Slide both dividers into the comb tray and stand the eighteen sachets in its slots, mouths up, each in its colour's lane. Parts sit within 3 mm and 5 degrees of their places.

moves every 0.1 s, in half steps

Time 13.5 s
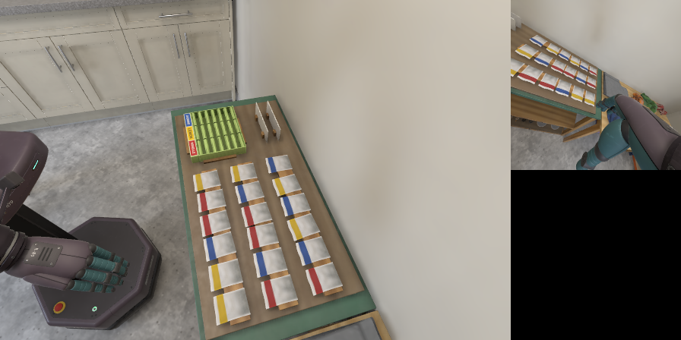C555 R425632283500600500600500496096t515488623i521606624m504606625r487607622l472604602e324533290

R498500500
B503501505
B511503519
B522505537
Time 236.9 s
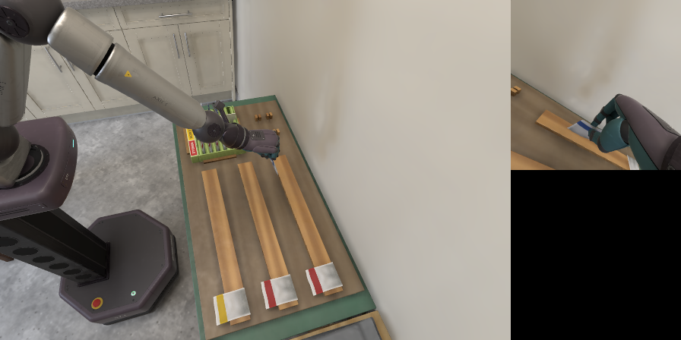C555 R516652370528596506594472521000t515539623i516554625m506545563r490543556l478542551e414546356

R438482637495502520500
R440482637495502520500
R438484637495502520500
R440486637497502518500
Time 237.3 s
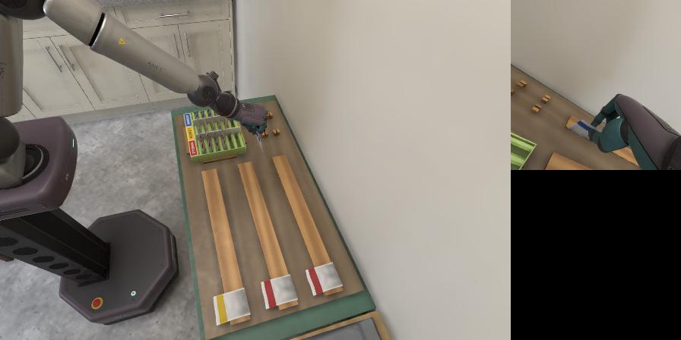C555 R506649392517598503596483520000t515539623i516554625m506545563r490543556l478542551e407543368

R438492637498502516500e467502562
R438494637498500516500e471506559
R438498635496500514500e475512559
R438500635496500514500
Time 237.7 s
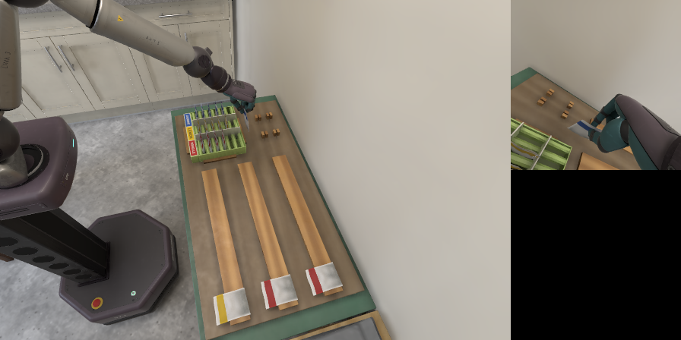C555 R495648416507600501598493520000t515539623i516554625m506545563r490543556l478542551e402544378

R438504635496500512500
R438506635499502510500
R441510629
R445514619499500506500
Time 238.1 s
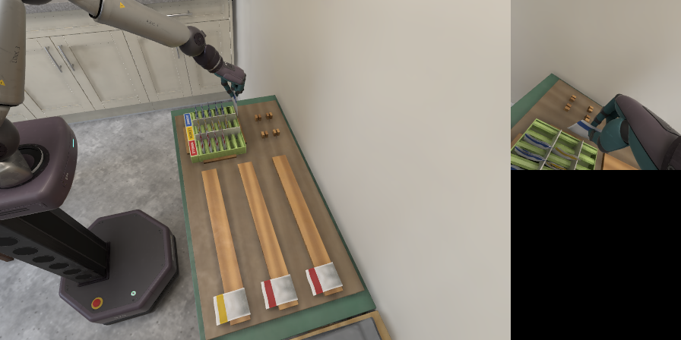C555 R486649438501600500598499519000t515539623i516554625m506545563r490543556l478542551e398547389

R454514596499500504500
R463512574
R478506543
Rt502507498
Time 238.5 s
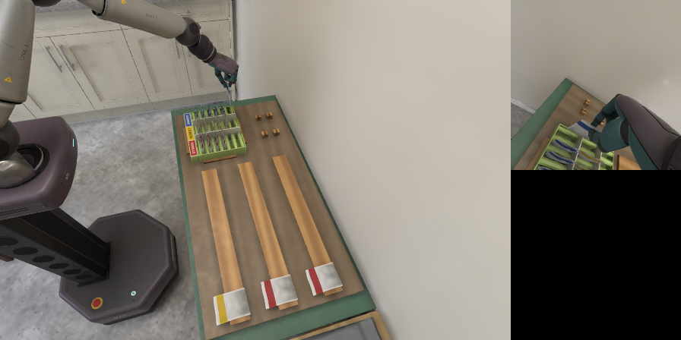C555 R479652452499600499598501519000t515539623i516554625m506545563r490543556l478542551e395551396

R495500505
hold
hold
R498498498
hold
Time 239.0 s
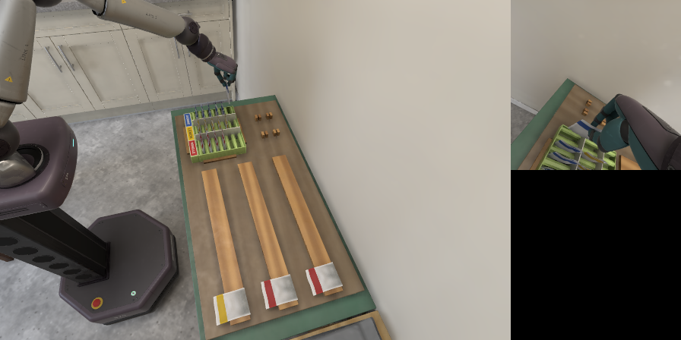C555 R479652453499600499598501519000t516539623i516554625m506545563r490543556l478542551e395552397

R499498496
R499498494
hold
R501498494
hold
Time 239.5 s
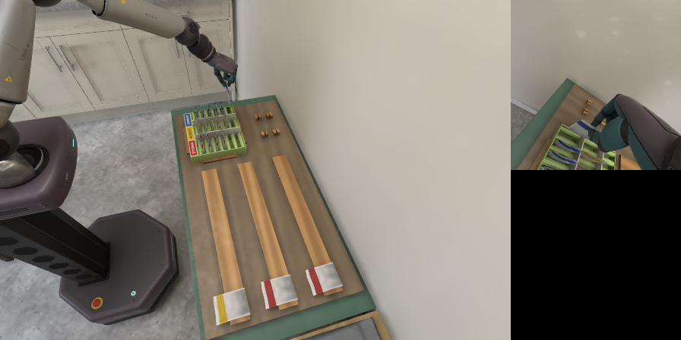C555 R479652452499600499598501519000t516539623i516554625m506545563r490543556l478542551e395552396

hold
R498498498
hold
R498508498
R500528498502500500500
R500552498502500502500
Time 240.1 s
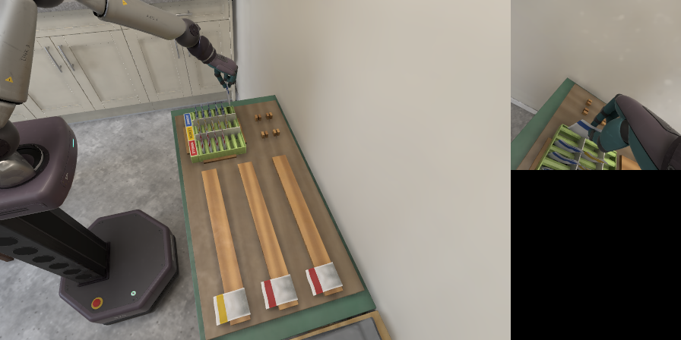C555 R479654452499600500598501519000t516539623i516554625m506545563r490543556l478542551e395552397

R500574498
R500584498
R500586498
R498578500
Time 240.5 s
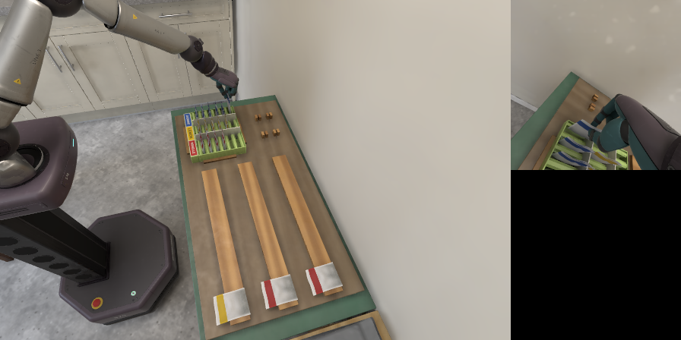C555 R479666452498600500598502519000t516539623i516554625m506545563r490543556l478542551e398559401

R498566498
R498550498
R498536498
R500520498
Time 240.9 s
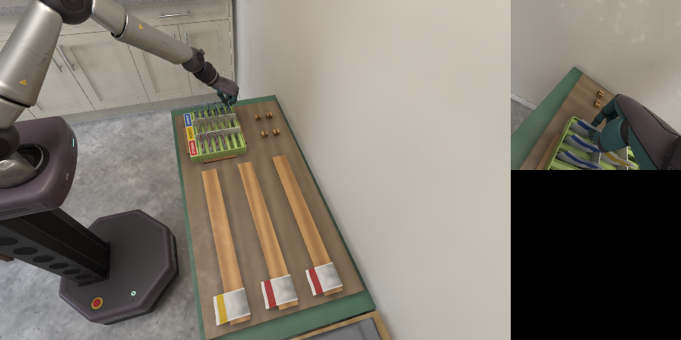C555 R479676452498600500598502519000t516539623i516554625m506545563r490543556l478542551e399564405

R498510498
hold
hold
Rt500501500i500502500l501500500
Rt500501500
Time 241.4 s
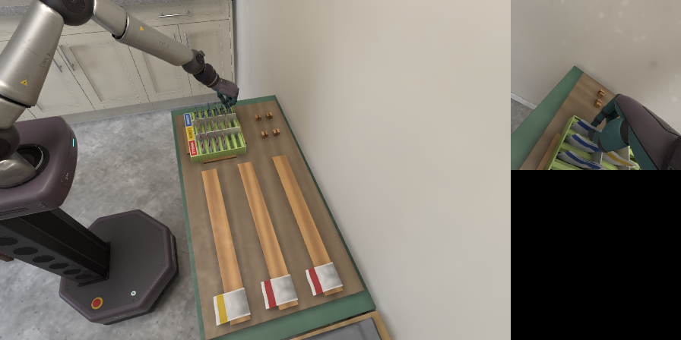C555 R479677452498600500598502519000t516539623i516554625m506545563r490543556l478542551e399566406

Rt500501500i500502500
Ri499502500
Ri499502500
Ri499502500
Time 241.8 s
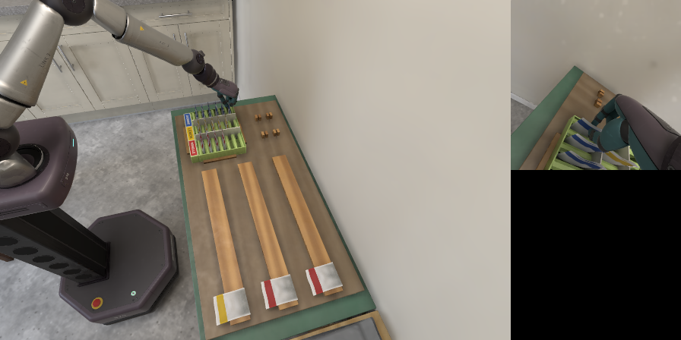C555 R479677452498600500598502519000t516539623i516558625m506545563r490543556l479542551e399566406

Ri500502500
Rt500499500i500502500
Ri500502500
Ri500503500
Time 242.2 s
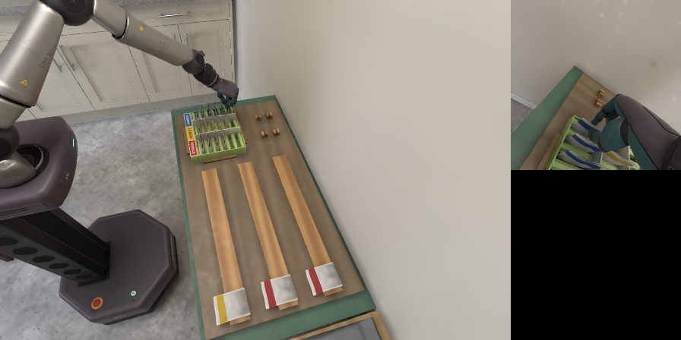C555 R479677452498600500598502519000t516539623i516560625m506545562r490543556l479542551e399566406

Ri501503500
hold
Rt500501500i501503500
Ri501502500
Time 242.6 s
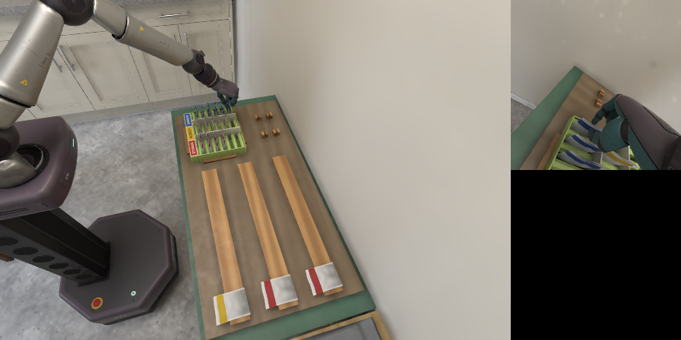C555 R479677452498600500598502519001t516538623i517563625m506545562r490543556l479542551e399566406

R498490498i501502500
R498474498i501502500
R499450494i501502500
R500422488i501503500
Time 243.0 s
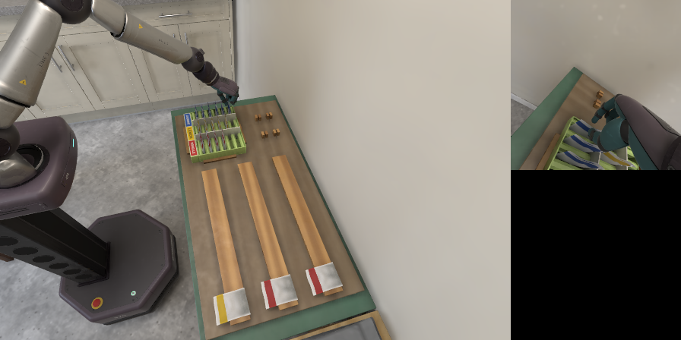C555 R479675453498600500598502519001t516539623i518565625m506545562r490543556l479542551e399564405

R499414462500498500500i501503500
R499424423500494500500i501503500
R496448384500492500500i501504501
R495468362500490500500i502503501
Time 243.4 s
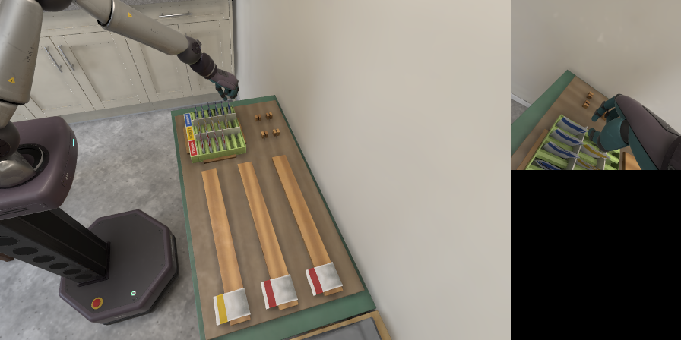C555 R479663446499600500598501521003t516539623i519569625m506545562r490543556l479542551e397553396

R496482354500490500500i502502500
R497490352500492500500
R495494350500492498500
R495498350501492496500
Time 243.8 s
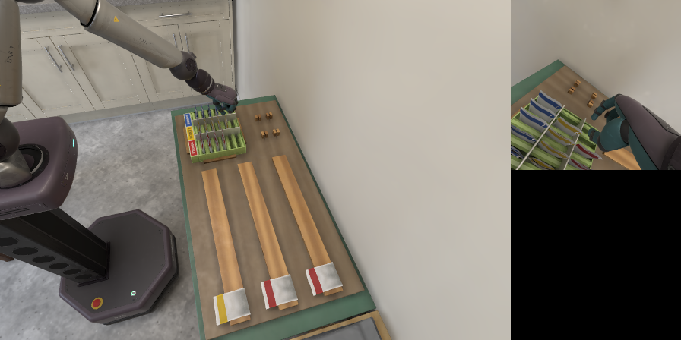C555 R479660423499600500597501526004t516539623i521571625m506545562r490543556l479542551e398544383

R495500348503494494500
R495502350503494492500
R493502350503496490500
R493504350504496488500e510482431
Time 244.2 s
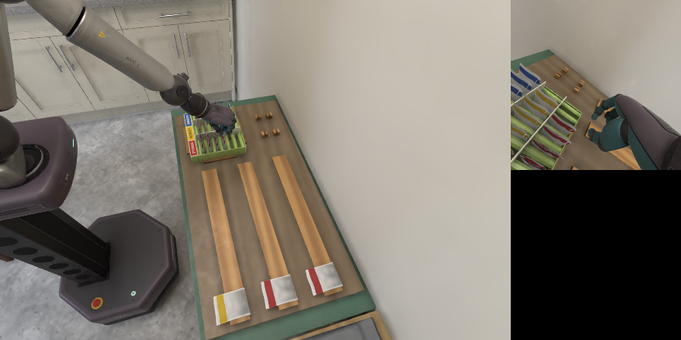C555 R479660397503600502596497529004t516539623i521571625m506545562r490543556l479542551e400539370

R493504350504496488500e512488433
R493506350504496488500e515492434
R493506350504496488500e520498432
R493506350506498487500
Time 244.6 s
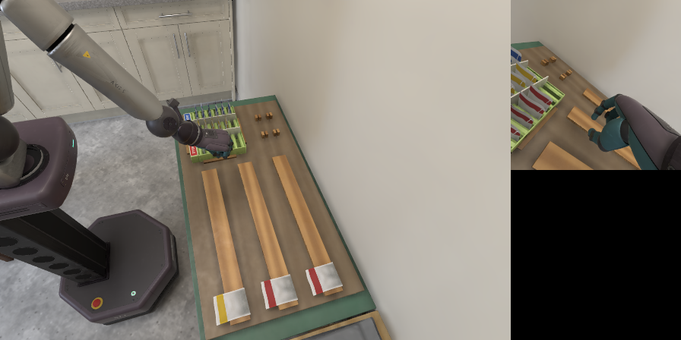C555 R479661376509600503595491531004t516539623i521571625m506545562r490543556l479542551e402537360

R493506350506498485500
R493508350506498485500
R493510350506498485500
R493510350504498484500
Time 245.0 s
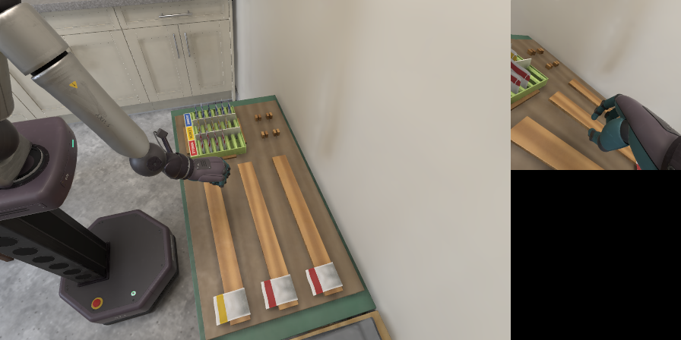C555 R478662353517598507593482532004t516539623i521571625m506545562r490543556l479542551e406539348

R493510350506498483500
R493510350506498483500
R493514350507498481500
R493516352507500481500
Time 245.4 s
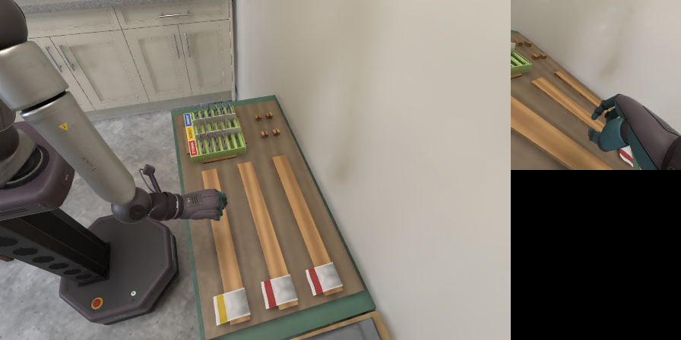C555 R478664326527596510590471532004t516539623i521571625m506545562r490543556l479542551e412544335

R493520352507500479500
R493524352507502479500
R491530353507502477500e533578398
R490536355508502475500
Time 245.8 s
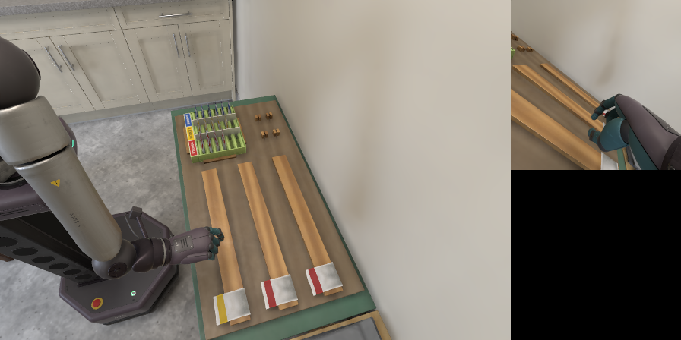C555 R478667303538592514586460531004t516539623i521571625m506545562r490543556l479542551e417553320

R492544359508504471500
R491554361509506467500
R492564374511508465500
R491572392511508463500
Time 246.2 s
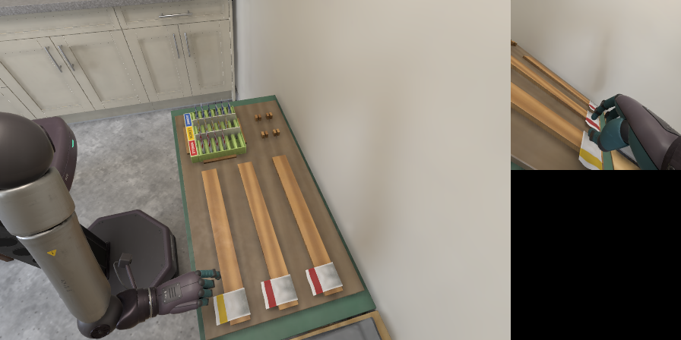C555 R477675281552583517579445526004t516539623i521571625m506545562r490543556l479542551e420570301

R491568420511508467500
R491558448508508473500
R494538471505506482500
R495520489501504490500
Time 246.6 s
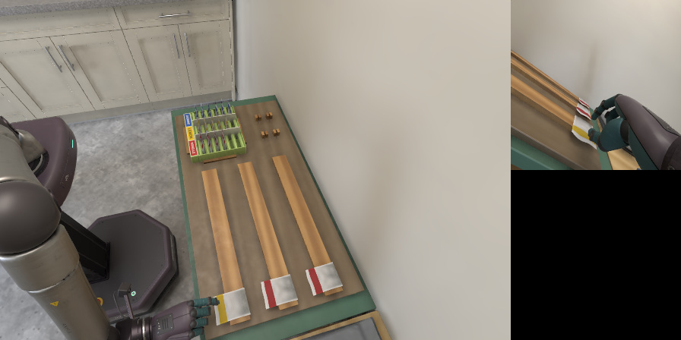C555 R477684270565574519571433520004t515539623i521571625m506545562r490543556l479542551e418587288

hold
hold
hold
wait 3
R499500506
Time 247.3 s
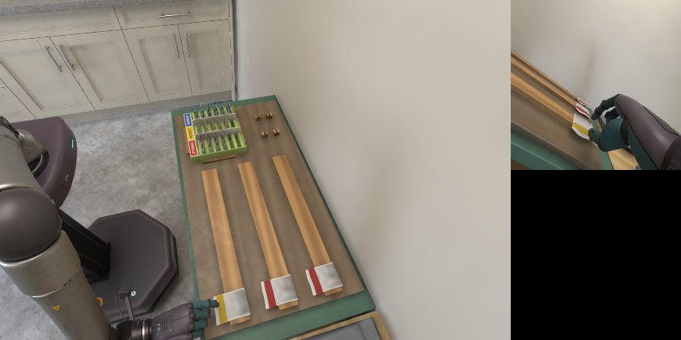C555 R477686269567572519569431519004t515539623i521571625m506545562r490543556l479542551e418589287

hold
hold
hold
hold
R500506500t500488501i494500500m500498512r500497510l500497509
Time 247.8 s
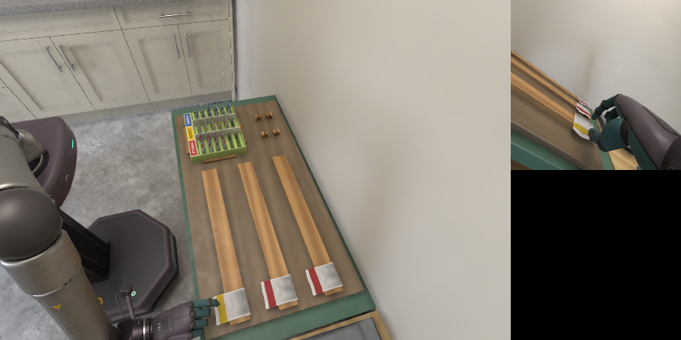C555 R477686270567572519569431519004t515539623i521571625m506545562r490543556l479542551e418589287

R504514501
R508524501i495499500
R512528504i498497500
R515524506i499496500
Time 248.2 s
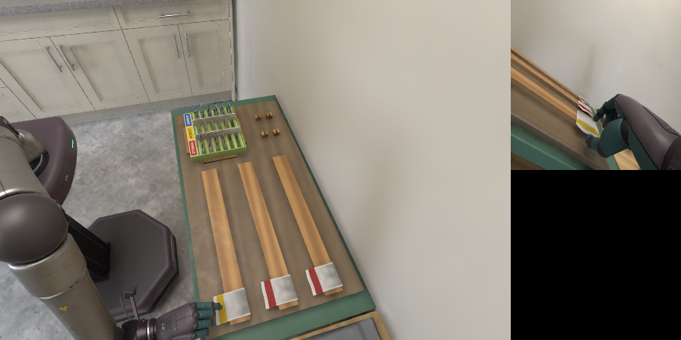C555 R478689270567572519569431519015t515528624i515571625m506543574r490540566l479539559e419592287

R519516507i500496500
R523508507t500503500
R523502507t500508499i501494499m500500498r500500498l500500498
R517500506t500501500i500498500m500501500r500500501l501500500
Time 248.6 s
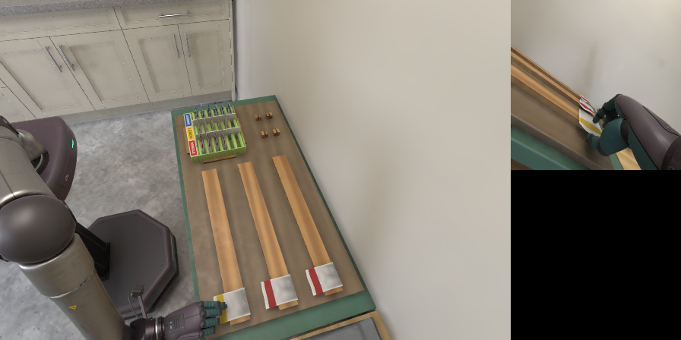C555 R482692271567572519569431519008t515532624i516565625m506543573r490540565l478539559e420594288

Rt500497500r500500501
Rm500500501l500500501
Rm500500501
hold
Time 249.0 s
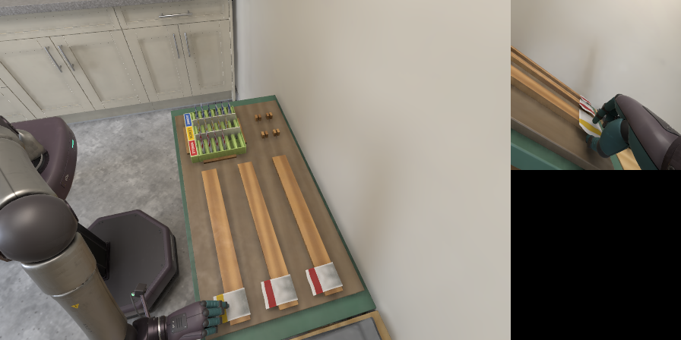C555 R483692271567572519569431519012t515528624i516566625m506544574r490540566l479539559e420594288

hold
R498494502t500504500i500496500
R498488502
R498484502i500495500
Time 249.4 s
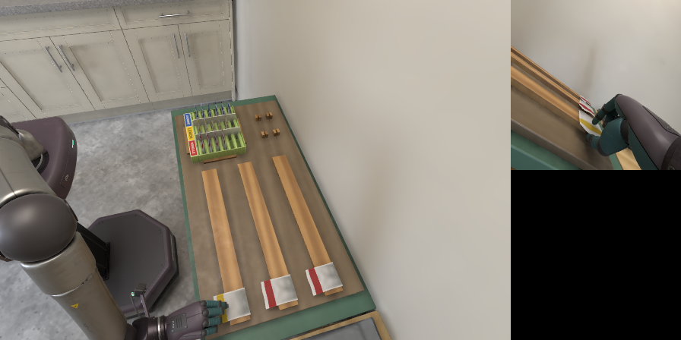C555 R483691271567572519569431519008t515531624i516563625m506544574r490540566l478539559e420594288

R498482502t499503500i500495500
R500482502i500495500
R500482502t500503501i501495500
R500482502i501494500
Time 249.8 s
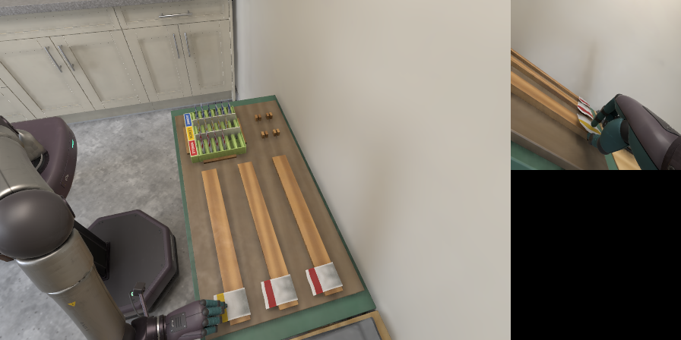C555 R483688271567572519569431519003t515533624i516558626m506544574r490540566l478539559e420592289

R500484502t500504500i500499500
R500484502t500503499i500496499r500500499
R500484502t501507497i501492496m500500497r500500497l501500498
R501476504t501509496i502488495
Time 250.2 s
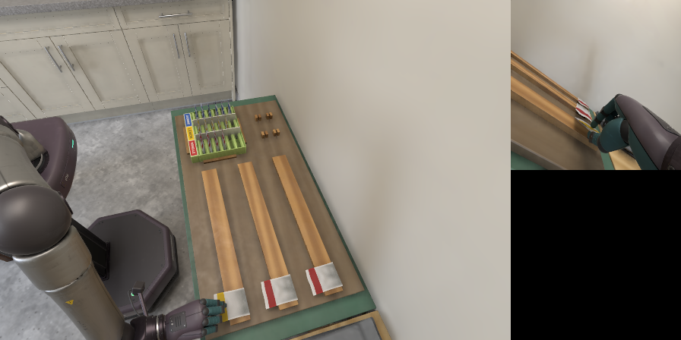C555 R484686271567572519569431519000t515535624i516555625m506544573r490540565l479539559e420590289

R505466509500502502500t501509497i502490496m500500497r500500497l501501497
R507444523499504506500t501510497m500500497r500500497
R506424541498508512500m500500497r500500497l501500497
R505406565497510520500t500508498m500500497r500500497l500500498
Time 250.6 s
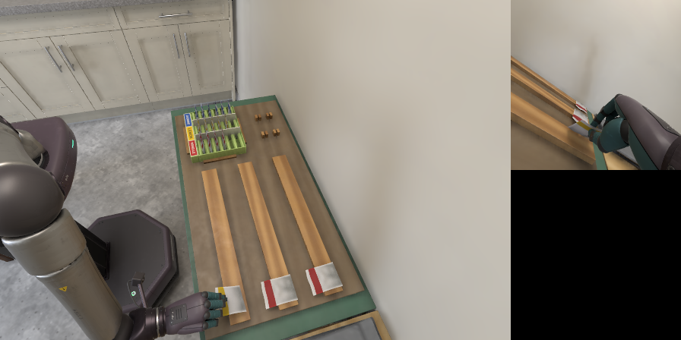C555 R485678275565575517572433518000t515538623i517554625m506544569r490540561l479540555e420581293

R502398585494514527500t501506498i501491497m500500497r500500497l500500498
R497404605494514529500
R495414619494514531500t501506498m500500497r500501497l500501498
R494430630496512530500
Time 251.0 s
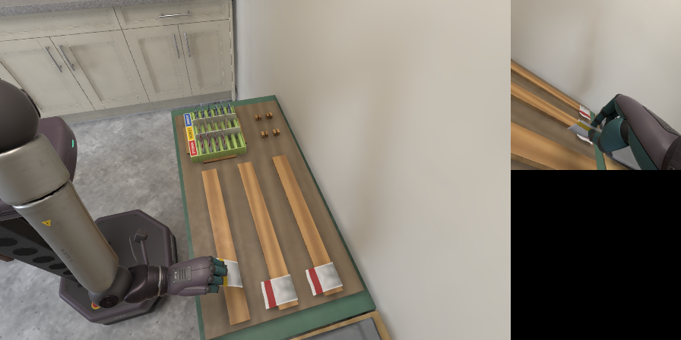C555 R485664291553584509583446514000t515538623i517553625m506544566r490541558l479540553e418559310

R497442637496510528500t501508498m500500497l500501498
R496454641496508526500
R498460641497506524500m500501498r499501499l500501499
R498466643497504522500
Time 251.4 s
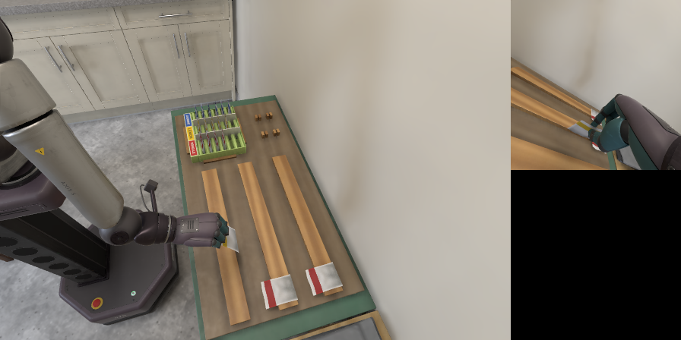C555 R484657310542591506590457511000t515538623i516553625m506544564r490541557l478541552e410544328

R500470643497502522500
R500474643497502522500t502508498i502490497m500500499r500502499
R500476643497502522500
R500476643497502520500
